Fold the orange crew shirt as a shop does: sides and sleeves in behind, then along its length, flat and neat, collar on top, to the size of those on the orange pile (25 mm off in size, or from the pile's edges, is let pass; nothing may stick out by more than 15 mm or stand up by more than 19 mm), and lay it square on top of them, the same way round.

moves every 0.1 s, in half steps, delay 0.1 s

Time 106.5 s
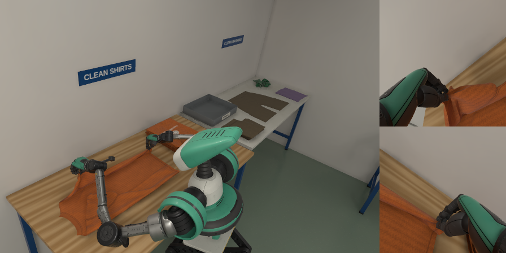C531 R464778626476596515426472561000t515538625i522551626m506549626r488547622l472549609e579731602 L386754531466592519570539440000t514459625i521446627m502450627r487453622l472451609e450749432

R504498486505498512500 L535504461510494511500
R509498490505498512500 L535504468510494511500
R510500492503498511500 L536508472510494509500
R510502494504498509500 L533510476508494508500
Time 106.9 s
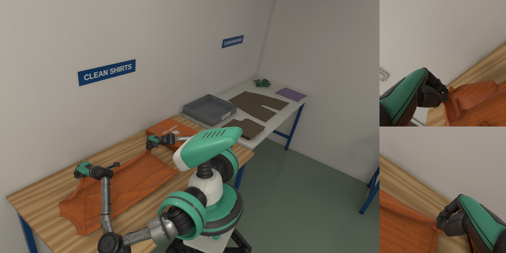C531 R465778624469593518428465559000t515538625i522551626m506549626r488547622l472549609e582731602 L392754524458588523570548447000t514459625i521446627m502450627r487453622l472451609e453754423

R510502494504498509500 L533514476508494508500
R508502492503498511500 L533516476508494508500
R507504489503496511500e519514492 L531516477508496508500
R506504491504496509500e521532489 L526516478506496508500
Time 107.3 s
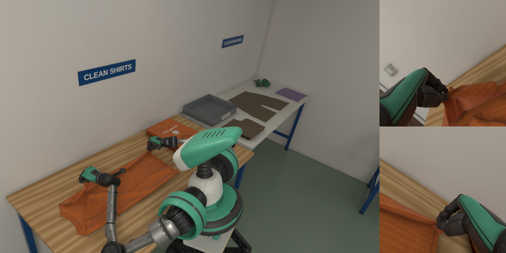C531 R466778622462590519429458557000t515538625i522551626m506549626r488547622l472549609e586730601 L399757519452583527569555453000t514459625i521446627m502450627r487453622l472451609e457758415

R493504480502494509500e512560485 L525516482504496507500
R486500476502492509500e507592473 L523518483505496505500
R505504495502498509500e518614455 L521516485505496505500
R524506512504504509500e523626434 L519520482505496505500
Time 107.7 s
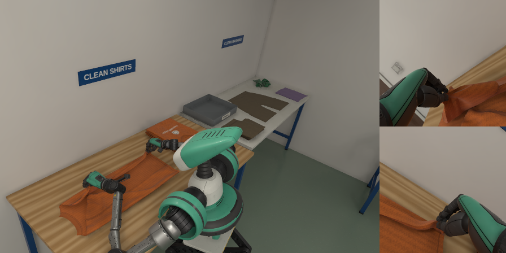C531 R464778618455588518429453553000t515538625i522551626m506549626r488547622l472549609e588741598 L403760515447580529567561457000t514459625i521446627m502450627r487453622l472451609e461761409

R528510513504504509500e513630419 L523524481507496506500
R517508505504502509500i497480491e501614418 L526526480506498508500
R513512499504500509500e497588425 L526532480506498508500
R507508496505498512500e497562439 L523532483505496505500
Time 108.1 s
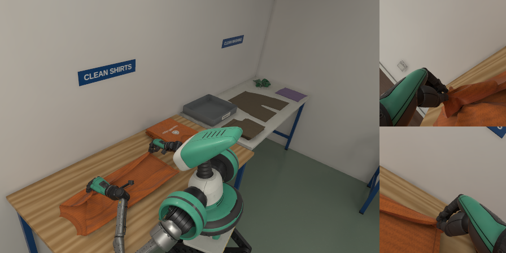C531 R469780620450584521434447553000t514538625i522550625m506549626r488547622l472549609e591765584 L408765511442576531565566462000t514459625i521446627m502450627r487453622l472451609e466764404

R507508496505498512500m499490495e501546449 L521532485505496503500
R507508496505498512500e501536457 L521534485503498503500
R507510496503498511500e504528462 L519534484503498505500
R505510495503498511500e505522466 L518536486
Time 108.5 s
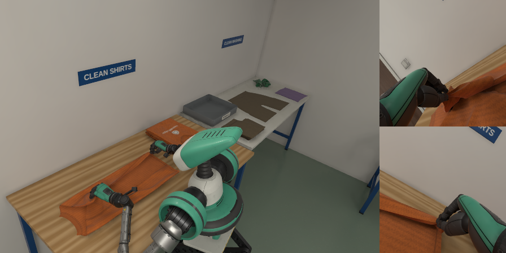C531 R470781620443579523437440550000t515540624i521544624m506550626r488547622l472549609e591775573 L412772508439573532564569465000t514459625i521446627m502450627r487453622l472451609e471767400

R505510497503500511500e506516470 L516534488503498503500
R504506499504500507500e503510480 L510524492
L505512497
hold
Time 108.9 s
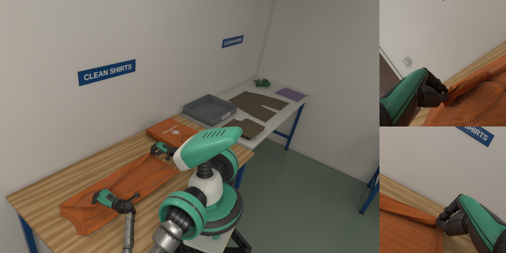C531 R471783619438575524441436549000t514540624i521545624m506550626r488547622l472549609e593779567 L414777506437571533563571467000t514459625i521446627m502450627r487453622l472451609e475768397

hold
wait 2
R502498499498500499500 L502500499
R505496495 L503504497
R508496494499500498500 L505506497
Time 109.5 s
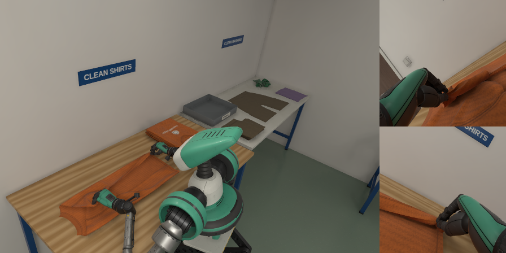C531 R471783619438575524441436549000t514540624i521545624m506550626r488547622l472549609e593779567 L414777506438571533563570467000t514459625i521446627m502450627r487453622l472451609e476768397

R508498494499500498500 L507506498
R507498496497500497500 L507506498
R505498495 L505506497e497496495
hold
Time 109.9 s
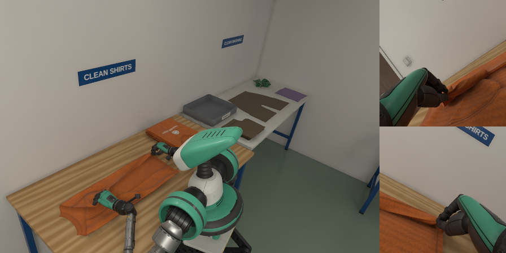C531 R472783618440576523440438550000t515540624i521545624m506550626r488547622l472549609e594778567 L415779505438571532563570467000t514459625i521446627m502450627r487453622l472451609e476769396

hold
R502498501
R502498501
hold
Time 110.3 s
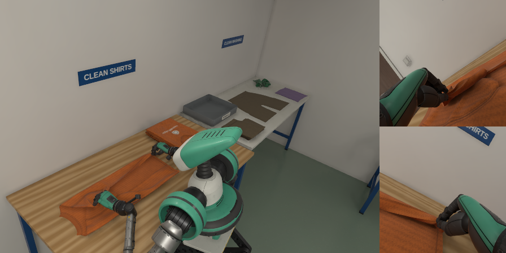C531 R473782617440577522440438550000t515540624i521545624m506550626r488547622l472549609e594778567 L416779505437571533563570467000t514459625i521446627m502450627r487453622l472451609e476768396

R500498500499500498500t504529486i498488494m499490495r500501500l500501500 L502498501t504469484i498520491m502510494r500499500l500499501
R502498499499500496500t502514494i499501500m498501498r499510501l498508501 L504498499497500497500t503485493i499504498m501499497r500492501l498492501
R503498495498500493500t501491500i500518502m499516500r499524502l498520501 L507498498496498493500t501509499i500489500m501487499r500483501l498483501
R506498493496500493500t501480500i501524501m498520499r500522500l500521500 L507498498496498493500t501521500i499483499m502479499r499477500l500477500
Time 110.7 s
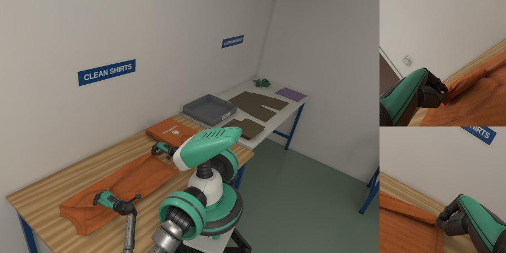C531 R473782617441578522438440550000t514541624i521549625m505553626r487553623l471554610e595778568 L416779505438572532564569467000t515458624i521444627m502447626r487448622l471446610e476768396

R506496493496502493500t502477501i501522500m499517499r501513499 L507498498496498491500t500526500i500482498m502484499r501484500
R508494494496502491500t500485500i500514499m499511499r501507498l501508499 L507496498496498491500t500516500m501487500r501491499
R508496494494502490500m500505500l501506499 L505494495496498491500i500495500m500494501r501495499l501496499
R508494494494500490500t500499500i499502500 L507494496494498490500t500500501m500497500
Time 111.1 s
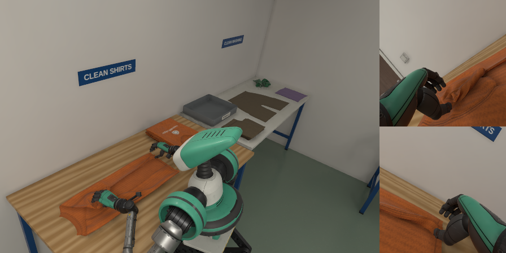C531 R474782616446582520435445553038t515520624i521573625m504573625r488573622l472574610e595777570 L418779504443577529569564466040t515481624i521426625m504427625r488429622l472426610e475768396

R508496492495500488500 L507496496493496488500t500499500i500501500
R508496492495502488500 L509496498493496488500t500499500
R508496492493502488500 L509496498495498488500
R506496491492502490500 L509496496495498488500
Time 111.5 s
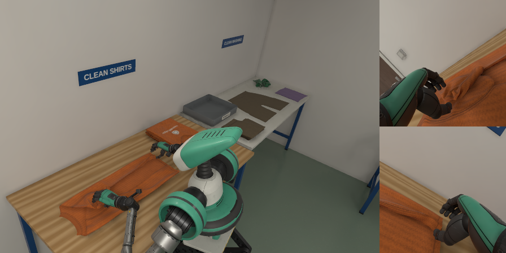C531 R476781614453587517432452556040t515520624i521574625m504574625r488574621l472577609e595774572 L419778504449582524574557465039t515480624i521426625m504426625r488426621l472424609e473767398

R506494493494500490500 L509496496494498490500
R506496493496500491500 L507496498496498491500
R507496496496500491500 L507496498496498493500
R506498493496502493500e495498505 L505498497496498493500
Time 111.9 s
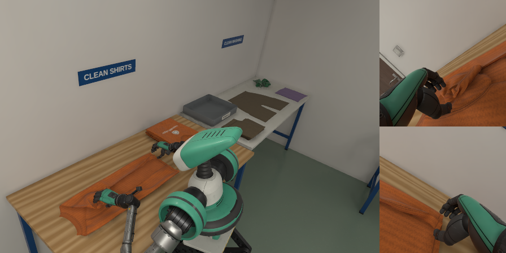C531 R478781613459590514429459558040t515520624i521574625m504574625r488574621l472577609e595772575 L421778503454586521579550464039t515480624i521426625m504426625r488426621l472424609e472767399

R505496495497502495500e493500502 L504498499498500493500
R503498497499500498500e496500501 L502498499499500496500
R500498500
hold
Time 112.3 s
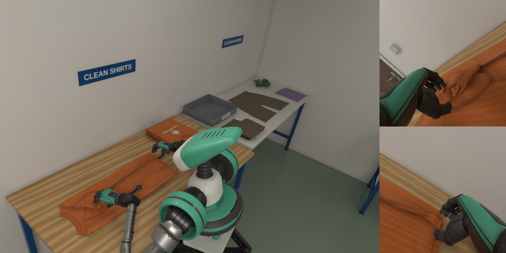C531 R479780612462592513428462559040t515520624i521574625m504574625r488574621l472577609e594772576 L422778502458588520581547464039t515480624i521426625m504426625r488426621l472424609e471767400

hold
R498496501499500496500 L495494505499498498500
R493494502496500493500 L492490508496496493500
R491492502494500490500 L491488512494496490500
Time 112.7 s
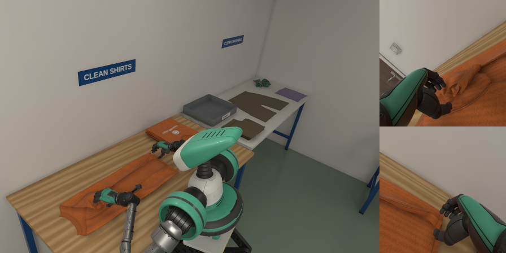C531 R479780612464592512428464559040t515520624i521574625m504574625r488574621l472577609e594772577 L422777503458589519581546464039t515480624i521426625m504426625r488426621l472424609e471767400

R491494502494500490500 L491488512495496488500
R491492502494502490500 L490486514495496488500
R491490502494502490500 L490484514495496488500
R491490502492500490500 L490486516495494486500
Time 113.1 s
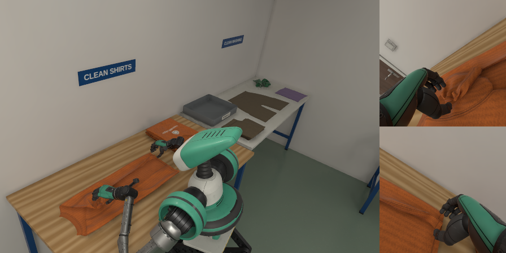C531 R477779613470595509426471561040t515520624i521574625m504574625r488574621l472577609e589769581 L420775505465593514586537464039t515480624i521426625m504426625r488426621l472424609e467768407

R489492501493500488500 L490486516495494486500
R489492503493500488500 L489486518494494484500
R489492501491500485500 L489488518492494481500
R489492501491500485500e461490517 L489488520492494481500
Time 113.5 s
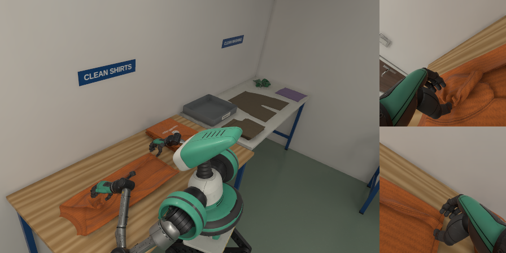C531 R475777613478598504424481562040t515520624i521574625m504574625r488574621l472577609e584767585 L418773509475596509591526467039t515480624i521426625m504426625r488426621l472424609e464768416

R489492501491500485500 L489490520492494481500
R488494499489500485500 L491492520493494480500
R490494499490500483500 L491496520493492478500
R488496497490500481500 L492498525492492475500e484480554
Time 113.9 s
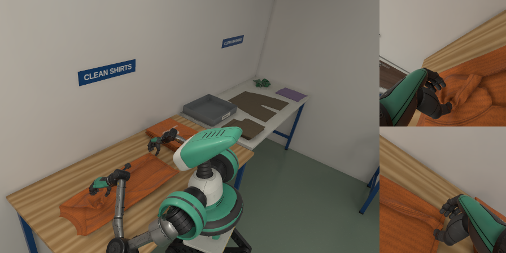C531 R473776613490599497423494563040t515520624i521574625m504574625r488574621l472577609e576764589 L417771513489599503595511469039t515480624i521426625m504426625r488426621l472424609e460766426

R488498497490500481500 L493498527493490471500
R488500497489500480500 L494498530492490469500
R490502497487498478500e458472518 L496502530492490467500
R488500497488498476500e456470518 L496502530492490469500
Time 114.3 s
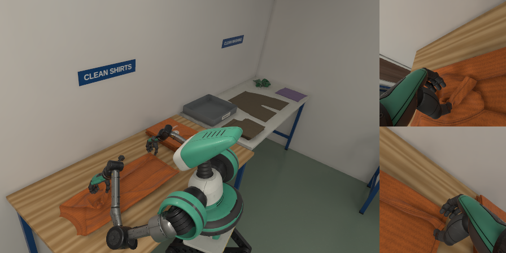C531 R472776612503599490423509563040t515520624i521574625m504574625r488574621l472577609e567761591 L416771518510599497596489476039t515480624i521426625m504426625r488426621l472424609e457762438

R488500497488500476500e457468516 L499504529493490471500
R489502495489500480500e462470513 L500504525494490474500
R491502496490498483500e470470513 L499506520497492479500
R495502497491498485500e477476509 L498506514498494485500
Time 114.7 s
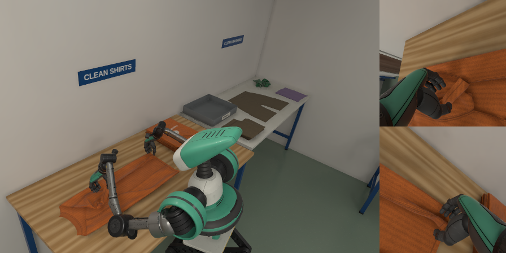C531 R470777611519597482426526561040t515520624i521574625m504574625r488574621l472577609e558755594 L417772523531595494593469483039t515480624i521426625m504426625r488426621l472424609e456757450

R497502497492500490500 L499506510499498489500e495484511
R497502497495500495500 L498506506e492484498
R499504498 L498508501501498498500e492490492
R500506500501500498500 L499510502
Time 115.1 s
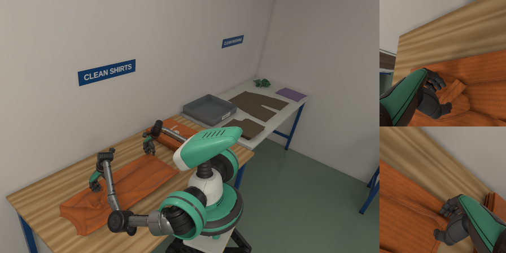C531 R469778611526594478427534560040t515520624i521574625m504574625r488574621l472577609e554752595 L417774525537593493591462485039t515480624i521426625m504426625r488426621l472424609e455754453

R500510500 L499512502
R500510500 L500514500
R500512500 L498516499
R502512501 L498516499
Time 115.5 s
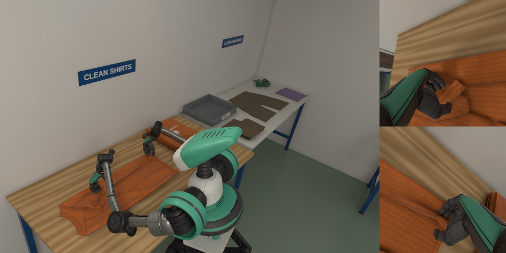C531 R469779611526594478428534560040t515520624i521574625m504574625r488574621l472577609e554752595 L417777526537593494591462485039t515480624i521426625m504426625r488426621l472424609e455754452

R502512501 L500514500
L502508501
R500502500
hold
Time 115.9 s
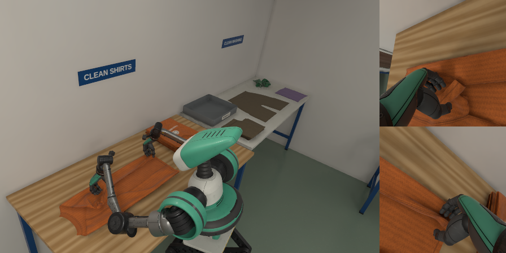C531 R469782611526594478428534560040t515520624i521574625m504574625r488574621l472577609e555753595 L417779526537593494591462485039t515480624i521426625m504426625r488426621l472424609e455755452

hold
R501502496 L502504499
R502508494 L507508498
R504512493 L509512496
R504512493 L509512496
R502512492 L509512498
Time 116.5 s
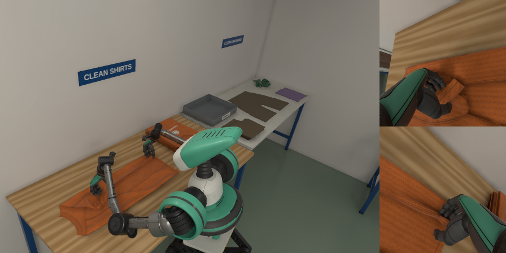C531 R470783610526594478428534560040t515520624i521574625m504574625r488574621l472577609e555753595 L418780526537593494592462485039t515480624i521426625m504426625r488426621l472424609e456757451

R502512492 L509510498
R504506493 L511506497
R508502494 L516502496
R508498492 L520498495
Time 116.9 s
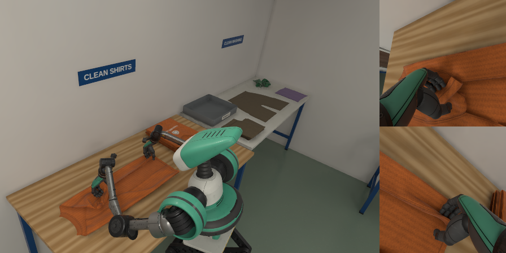C531 R470785608526594478428534560040t515520624i521574625m504574625r488574621l472577609e556754594 L419783525537593494592462485039t515480624i521426625m504426625r488426621l472424609e457758450

R510500492 L520498493
R511498490 L522498493
R513498491 L525500492
R513498489 L527500491
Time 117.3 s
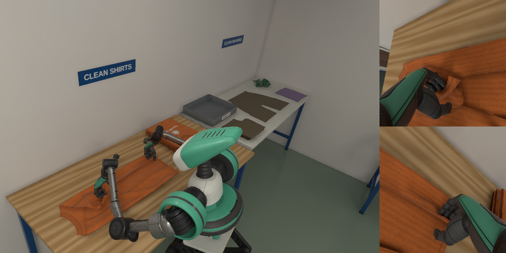C531 R472785607526594478427534560040t515520624i521574625m504574625r488574621l472577609e559755595 L423782524537593494592463485039t515480624i521426625m504426625r488426621l472424609e458760448

R513500489 L527500491
R514500487 L527500491
R513500489 L527500491498502499500
R513500489 L527498491e500504485
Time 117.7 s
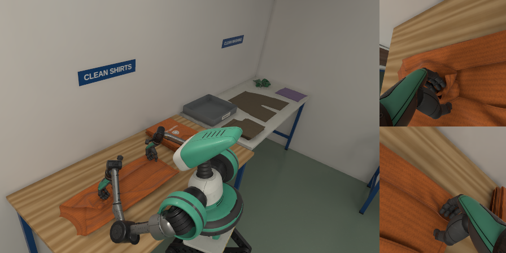C531 R475785605526594478427534560040t515520624i521574625m504574625r488574621l472577609e562755595 L429783522537593494592463485039t515480624i521426625m504426625r488426621l472424609e459763446

R513500491 L527500491e496500483
R511498490 L523498491e494498482
R510498492 L520500493e495498486
R510500492 L518498494e495496486
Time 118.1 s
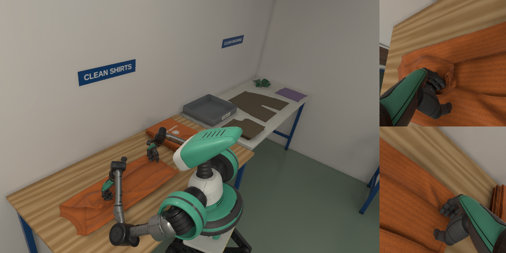C531 R477785603526594478427534560040t515520624i521574625m504574625r488574621l472577609e564755595 L434783520537593494592463485039t515480624i521426625m504426625r488426621l472424609e459764443

R508498494 L516498494e495494486
R503494495 L511494497e492490490
R503488497 L504490499e489486493
R502480499 L500480500e483478495
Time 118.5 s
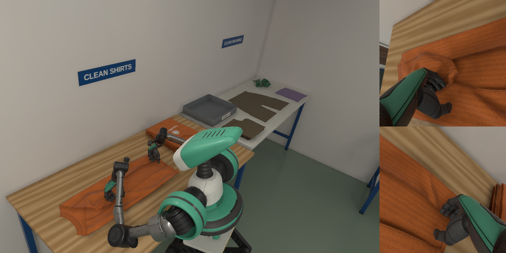C531 R479785602526594478427534560040t515520624i521574625m504574625r488574621l472577609e566754595 L437782519537593494592463485039t515480624i521426625m504426625r488426621l472424609e458762441

R502470499 L500470500e479470494
R501462498 L502462499e477464494
R502458499 L503458497e479460494
R501458498 L501458498e479460494
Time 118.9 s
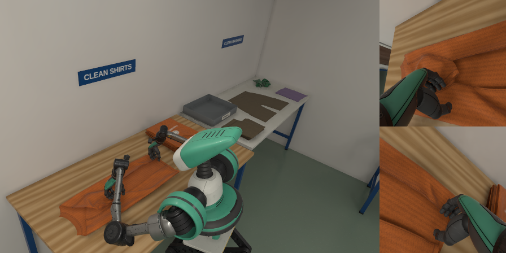C531 R479780601526594478428534560040t515520624i521574625m504574625r488574621l472577609e565753596 L437777519537593493592463485039t515480624i521426625m504426625r488426621l472424609e454757440

R502464499e494480509 L500464500e481462495
R500478500e498484508 L500478500501498498500e488476497
hold
hold
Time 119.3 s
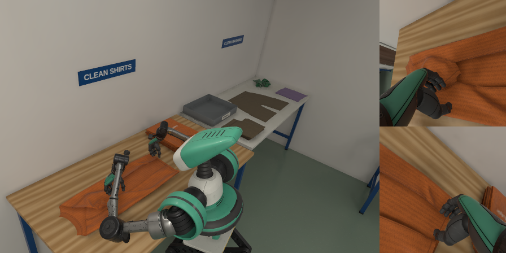C531 R479773601526594478428534560040t515520624i521574625m504574625r488574621l472577609e564750597 L438770519537593494592463485039t515480624i521426625m504426625r488426621l472424609e450750439

hold
L493500494500506500500
L487500488500512500500e493488480
L482500483501514502500e489482470
L482498481501516502500e490480468
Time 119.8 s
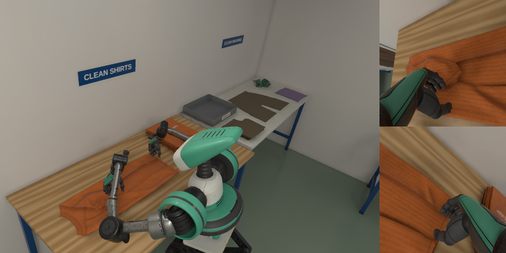C531 R479773601526594478428534560040t515520624i521574625m504574625r488574621l472577609e564750597 L436770518537593492591462482039t515480624i521426625m504426625r488426621l472424609e450749437

L479498478500518500500e490476466
L475498475500520500500e491472463
L472498474501520502500e495480464
L472500472501522502500e498490467
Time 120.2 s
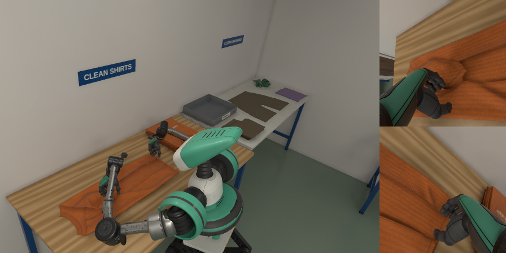C531 R479773601526594478428534560040t515520624i521574625m504574625r488574621l472577609e564750597 L432770514535593488588463471039t515480624i521426625m504426625r488426621l472424609e448744431

L472500472502524501500e500494469
L470500472502524501500
L472498472501524502500
L475500475501522502500
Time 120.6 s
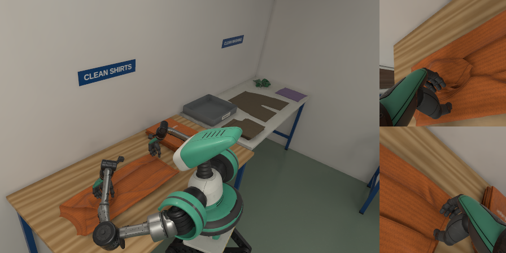C531 R479773601526594478428534560040t515520624i521574625m504574625r488574621l472577609e563750597 L426770508532593483583464456039t515480624i521426625m504426625r488426621l472424609e447742424

L479500478502518501500
L480500480500516500500
L482498483499514502500
L483498485499512502500
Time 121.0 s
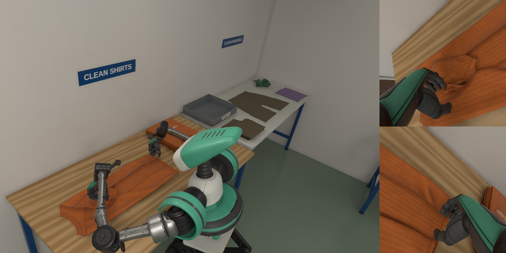C531 R479773601526594478428534560040t515520624i521574625m504574625r488574621l472577609e563750598 L421770503528594480576465445039t515480624i521426625m504426625r488426621l472424609e448741420

L490500489502508501500
hold
hold
hold
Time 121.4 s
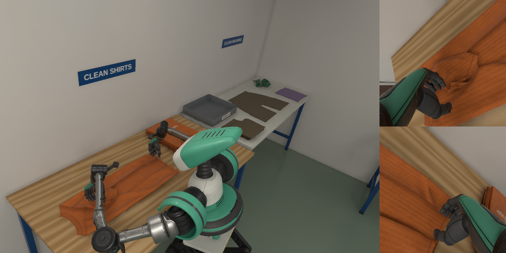C531 R479773601526594478428534560040t515520624i521574625m504574625r488574621l472577609e563750598 L419771501526594479573466440039t515480624i521426625m504426625r488426621l472424609e448741418

L502504507
L505510512
L506516516
L505518520
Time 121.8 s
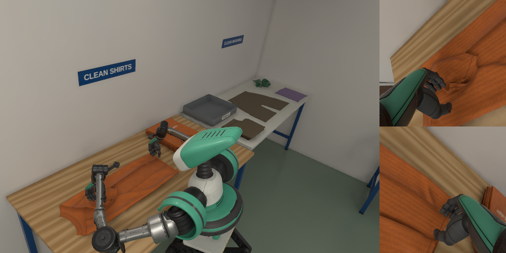C531 R479773601526594478428534560040t515520624i521574625m504574625r488574621l472577609e564750598 L419772502526594479573466440039t515480624i521426625m504426625r488426621l472424609e448742418

L505518520
L507518520
L506516518
L506516516
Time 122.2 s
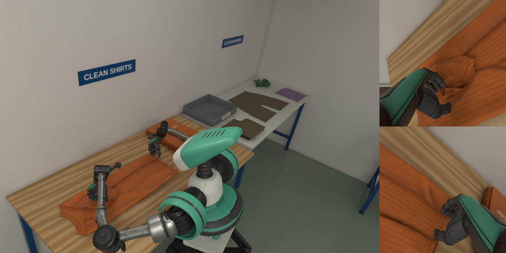C531 R479773601526594478428534560040t515520624i521574625m504574625r488574621l472577609e563750598 L421776507526594478573466440039t515480624i521426625m504426625r488426621l472424609e448743421

L504514507
L506516500
L506518493
L508520494
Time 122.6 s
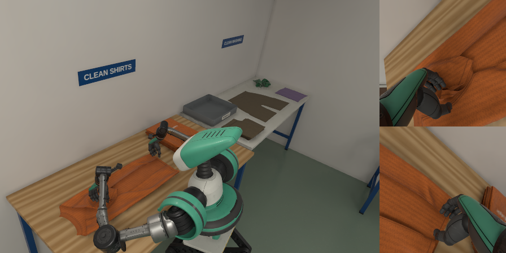C531 R479773601526594478428534560040t515520624i521574625m504574625r488574621l472577609e563750598 L422779508526594479573466440039t515480624i521426625m504426625r488426621l472424609e449745423

L505518495
L505516495
L508510492498500499500
L510504486
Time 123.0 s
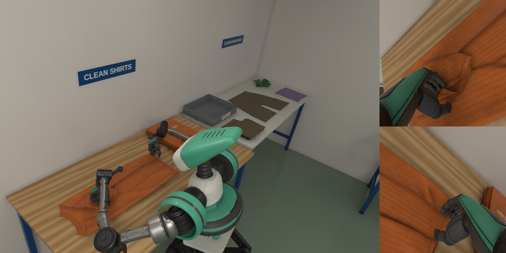C531 R479773601526594478428534560040t515520624i521574625m504574625r488574621l472577609e563750598 L423783507526594479573466440039t515480624i521426625m504426625r488426621l472424609e449746421

L512500485
L513500483
L515500481
L516500477
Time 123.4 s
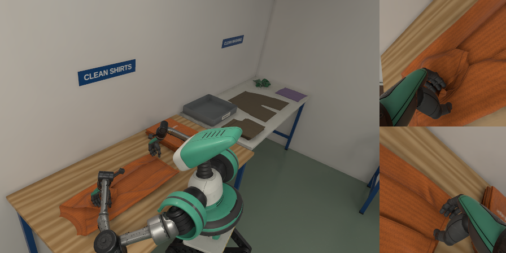C531 R479773601526594478428534560040t515520624i521574625m504574625r488574621l472577609e563750598 L425783504526594478573466440039t515480624i521426625m504426625r488426621l472424609e450747418

L519500476
L519500476
L519502476
L517502475
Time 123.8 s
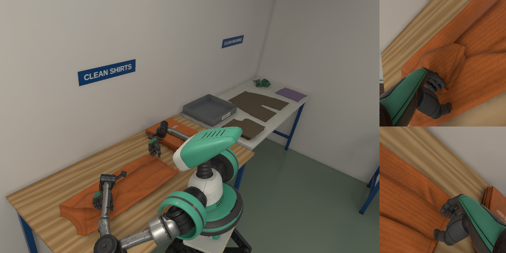C531 R479773601526594478428534560040t515520624i521574625m504574625r488574621l472577609e563750598 L429783499526594478573466440039t515480624i521426625m504426625r488426621l472424609e452747413

L516500479
L513500481e506490479
L510500484
L510500486
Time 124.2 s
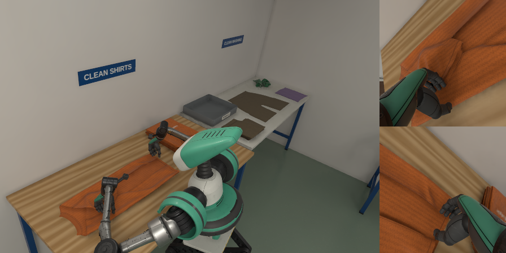C531 R479773601526594478428534560040t515520624i521574625m504574625r488574621l472577609e564750597 L432784495526594478573466440039t515480624i521426625m504426625r488426621l472424609e453746408

L509496490
L503488495
L501478498
L501470498
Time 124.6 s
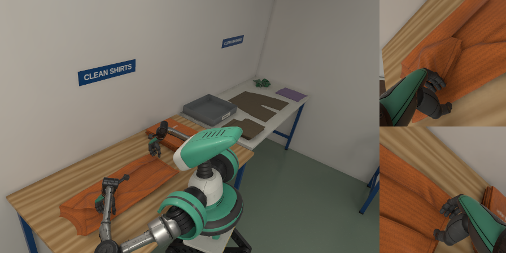C531 R479773601526594478428534560040t515520624i521574625m504574625r488574621l472577609e564750597 L433782493526594478573466440039t515480624i521426625m504426625r488426621l472424609e454745405

L501460498
L501454498
L501454498
L500458500
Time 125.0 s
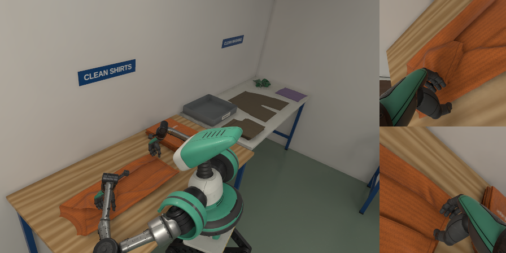C531 R479773601526594478428534560040t515520624i521574625m504574625r488574621l472577609e564750597 L433774493526594478573466440039t515480624i521426625m504426625r488426621l472424609e453743406

L500474500
L500490500
hold
hold
R501500498
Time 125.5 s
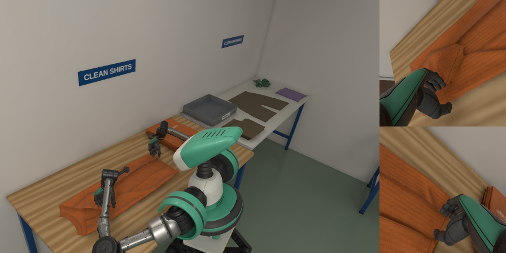C531 R479773601526594478428534560040t515520624i521574625m504574625r488574621l472577609e564750597 L433770492526594478573466440039t515480624i521426625m504426625r488426621l472424609e452741407

R499500496498500501500
R494502492495502503500e501498502
R489502485490504506500e503494503
R485502478486506507500e503492503
R482502473481508510500e505492503
